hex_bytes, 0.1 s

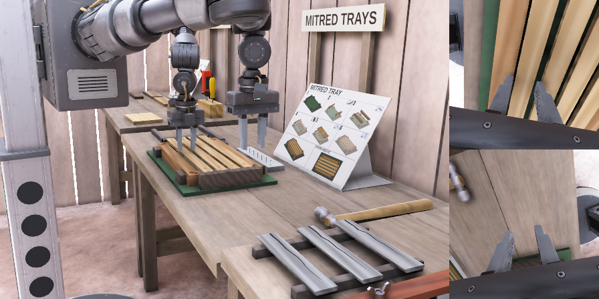R 65 247 976, 0 100 0, -94 0 -33, 32. L -123 356 1362, 0 100 0, 93 0 37, 33. Base. Camera 434, 0 26 97, 100 0 0

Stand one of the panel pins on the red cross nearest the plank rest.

800800800800800800B5885D8CD7AC800800800BB0800800800
